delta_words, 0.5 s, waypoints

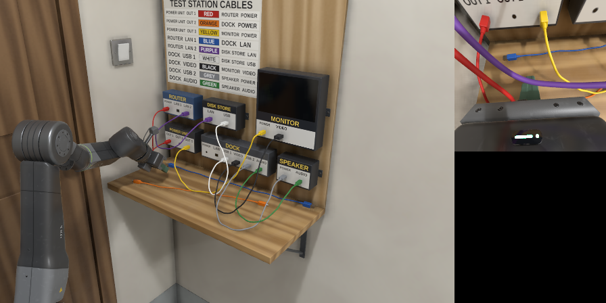R -227 590 1298, 43 69 58, 81 -1 -59, 0. Base. Camera 1426, 0 37 93, 100 0 0

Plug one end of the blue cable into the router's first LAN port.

R right 27 up 1 away 46 tipaway 1 cw 2 B500500500
